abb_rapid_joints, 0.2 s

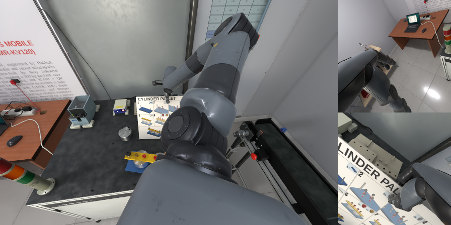R joints 52 120 -103 105 76 -31 77, 322 -674 238, -11 23 -97, 42 -87 -25, 0, tips 16 36 123, 24 51 123, 6 50 123, -14 43 56. L joints 0 92 48 120 97 -98 32, 427 395 650, 0 0 -100, -100 0 0, 96, tips 17 13 122, 29 -106 123, 6 -107 125, -18 -107 121. Torso joints 905. Base. Head -69 45. Camera 77 -72 782, 25 -66 -71, -93 -36 0
T_ROB_R: MoveAbsJ [52.2,119.6,-102.7,105.2,75.8,-31.1,77.2], vmax, fine, tool0;
T_ROB_R: g_MoveTo 0.0;
T_ROB_R: Set_thumb [16.3,36.2,123.0];
T_ROB_R: Set_index [23.9,50.9,123.0];
T_ROB_R: Set_middle [5.6,50.4,123.2];
T_ROB_R: Set_ring [-13.6,43.0,56.5];
T_ROB_L: MoveAbsJ [0.0,92.2,47.7,120.3,97.0,-98.3,32.3], vmax, fine, tool0;
T_ROB_L: g_MoveTo 96.0;
T_ROB_L: Set_thumb [16.9,12.7,121.9];
T_ROB_L: Set_index [29.1,-106.0,123.5];
T_ROB_L: Set_middle [5.6,-106.9,124.6];
T_ROB_L: Set_ring [-18.0,-107.0,121.0];
Set_torso [905.3];
Set_base [0.0,0.0,0.0];
Set_head [-69.0,45.4];

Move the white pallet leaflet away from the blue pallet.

T_ROB_R: MoveAbsJ [51.9,118.8,-103.1,104.5,75.6,-30.6,77.5], vmax, fine, tool0;
T_ROB_R: Set_thumb [16.3,35.5,123.0];
T_ROB_R: Set_index [23.9,52.5,123.1];
T_ROB_R: Set_middle [5.6,52.0,123.2];
T_ROB_R: Set_ring [-13.6,43.1,56.4];
T_ROB_L: MoveAbsJ [0.2,92.8,47.4,120.3,97.2,-98.0,32.6], vmax, fine, tool0;
Set_head [-68.9,45.5];
